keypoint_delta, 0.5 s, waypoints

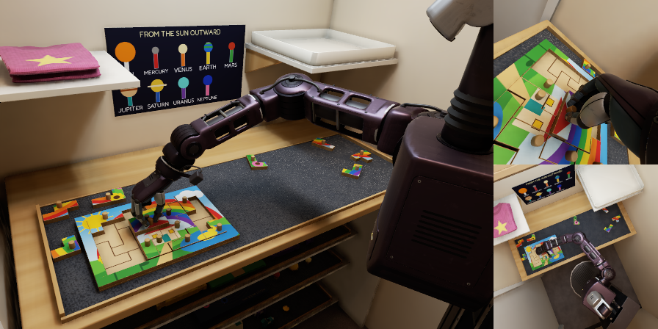R -184 524 643, 1 100 1, -90 1 -43, 6, tips 13 30 105, 20 49 105, 6 47 105, -8 34 52, -18 34 47. Base. Camera 572, 3 49 87, 100 -7 0

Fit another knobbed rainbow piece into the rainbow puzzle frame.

R501510501494501497505500502t500503499i500498500m500499500r500500500l500500500 B500500500
